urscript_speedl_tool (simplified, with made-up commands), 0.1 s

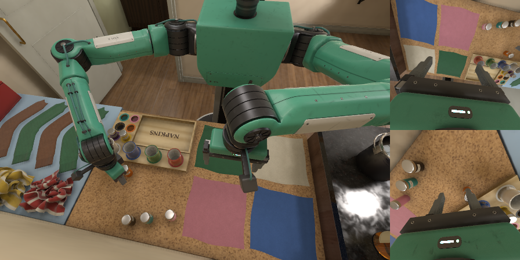R -321 694 220, -6 99 -10, -78 2 63, 54. L 78 442 173, 0 100 0, -98 0 18, 110. Base. Camera 817, -2 85 53, 100 3 0

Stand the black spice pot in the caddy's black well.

right: speedl(in_tool([0.126, -0.155, 0.018, -0.03, 0.12, -0.19]), a=5)
right: rq_move(131)
left: speedl(in_tool([0.000, 0.000, 0.000, 0.00, 0.00, 0.00]), a=5)
left: rq_move(0)
set_base([0.000, 0.000, 0.00])
